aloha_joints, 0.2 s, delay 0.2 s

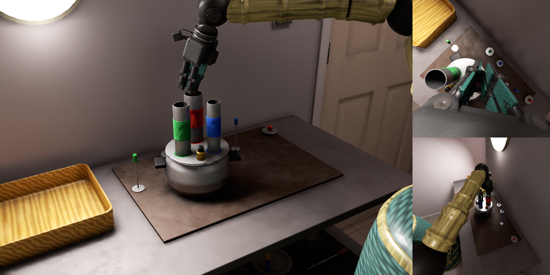R joints 145 23 53 86 128 68 31, 809 -49 307, 35 11 -93, 29 -96 0, 12. Torso joints 404. Base. Camera -68 653 702, 67 -59 -45, -66 -75 -2
[2.523, 0.401, 0.925, 1.508, 2.238, 1.192, 0.540, 0.10, 0.404, 0.000, 0.000, 0.000]

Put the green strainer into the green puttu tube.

[2.523, 0.400, 0.925, 1.507, 2.239, 1.193, 0.539, 0.20, 0.404, 0.000, 0.000, 0.000]
